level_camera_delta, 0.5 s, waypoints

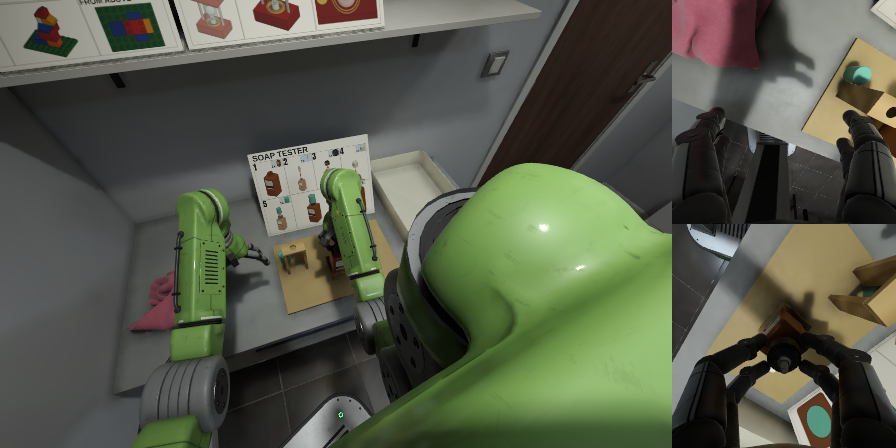R 12 700 463, 0 100 0, -87 0 49, 34, tips 18 -25 146, 18 25 146, -18 25 146, -18 -25 146. L -256 657 350, 0 100 0, 75 0 66, 126, tips 18 74 147, 18 -74 147, -18 -74 147, -18 74 147. Base. Camera 1644, 0 79 62, 100 0 0

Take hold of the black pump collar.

R500500500500374500500i500500500m500500500r500500500 L500500500 B500500500
